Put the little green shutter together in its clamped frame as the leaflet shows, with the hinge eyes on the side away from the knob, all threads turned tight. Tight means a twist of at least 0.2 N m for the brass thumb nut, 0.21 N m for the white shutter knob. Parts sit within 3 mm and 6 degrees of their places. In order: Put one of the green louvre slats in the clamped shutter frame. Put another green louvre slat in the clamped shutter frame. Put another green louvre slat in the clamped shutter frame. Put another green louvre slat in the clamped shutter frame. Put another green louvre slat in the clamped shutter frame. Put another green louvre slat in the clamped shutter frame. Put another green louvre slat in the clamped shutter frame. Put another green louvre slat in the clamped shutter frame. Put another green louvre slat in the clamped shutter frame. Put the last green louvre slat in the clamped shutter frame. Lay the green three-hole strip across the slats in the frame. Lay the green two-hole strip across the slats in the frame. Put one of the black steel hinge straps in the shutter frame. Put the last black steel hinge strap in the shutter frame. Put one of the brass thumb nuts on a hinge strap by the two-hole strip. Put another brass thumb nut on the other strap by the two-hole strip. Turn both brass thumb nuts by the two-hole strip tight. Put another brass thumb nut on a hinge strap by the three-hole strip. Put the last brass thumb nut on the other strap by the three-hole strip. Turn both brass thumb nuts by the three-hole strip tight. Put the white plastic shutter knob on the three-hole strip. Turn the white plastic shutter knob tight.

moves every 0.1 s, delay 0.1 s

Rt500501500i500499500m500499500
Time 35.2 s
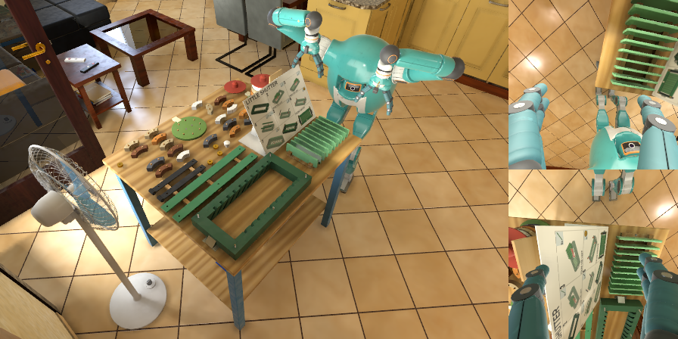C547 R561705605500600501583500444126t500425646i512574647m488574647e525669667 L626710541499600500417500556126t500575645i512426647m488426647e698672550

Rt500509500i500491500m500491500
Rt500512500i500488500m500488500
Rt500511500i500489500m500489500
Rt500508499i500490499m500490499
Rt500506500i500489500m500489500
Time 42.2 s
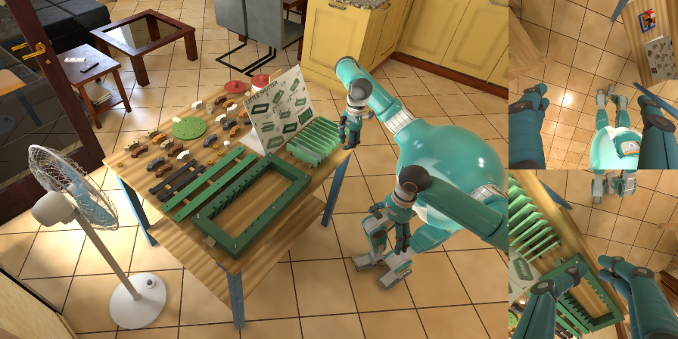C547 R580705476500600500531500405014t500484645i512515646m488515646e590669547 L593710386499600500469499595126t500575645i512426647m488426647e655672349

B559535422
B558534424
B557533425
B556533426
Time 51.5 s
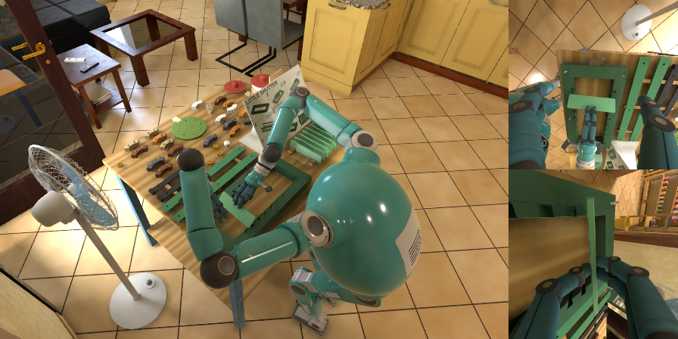C547 R483754441446566447457425450002t500491644i512510646m488509646e546698538 L458716413507599508424500566126t500575645i512426647m488426647e476687343

R499500500
hold
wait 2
R498502500501500500500
R496504499e497498496
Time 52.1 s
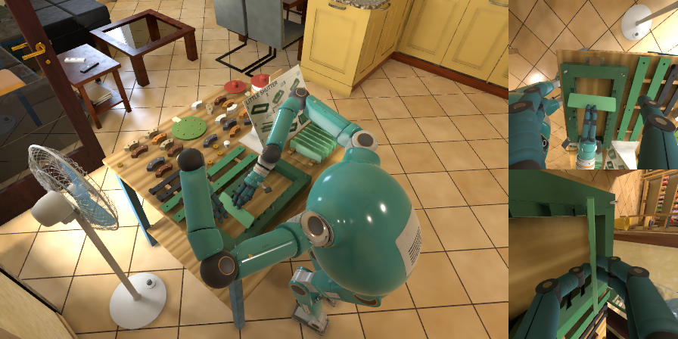C547 R482754441446566447457425450002t500491644i512510646m488509646e545699537 L458716413507599508424500566126t500575645i512426647m488426647e476687343

R495506496
R496507495
R498506495
R499504495
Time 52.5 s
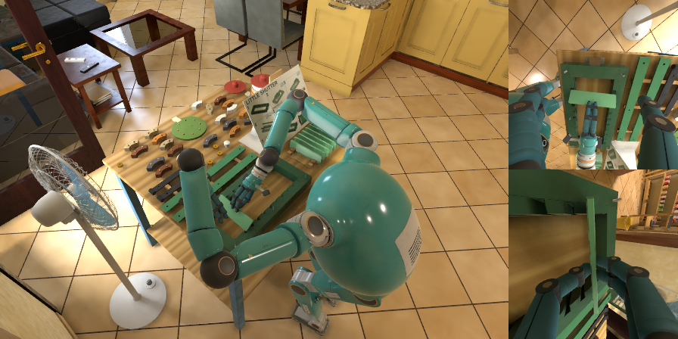C547 R481757439446566448457425450002t500491644i512510646m488509646e543700535 L458716413507599508424500566126t500575645i512426647m488426647e476687343

R498504495
R497506495
R495508496499498499500
R493508496498497498500
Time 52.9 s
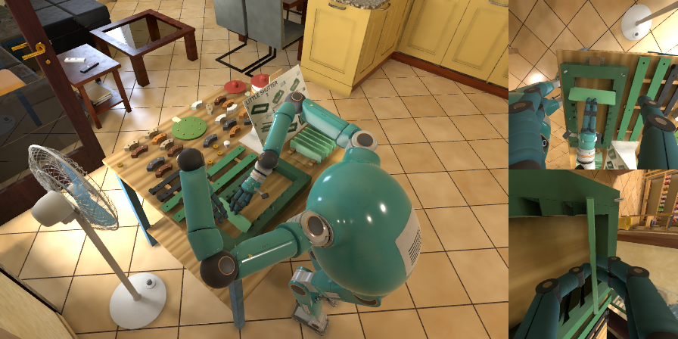C547 R479759437446566448457425450002t500491644i512510646m488510646e541702534 L458716413507599508424500566126t500575645i512426647m488426647e476687343

R491510494498497498500
R490512492499498498500
R490513491
R491513490
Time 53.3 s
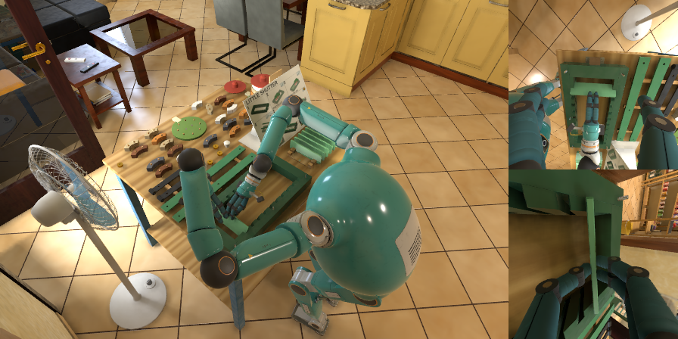C547 R476764434450566444456425450002t500491644i512510646m488510646e539704531 L458716413507599508424500566126t500575645i512426647m488426647e476687343

R493510492
R496506495
R498503498
hold
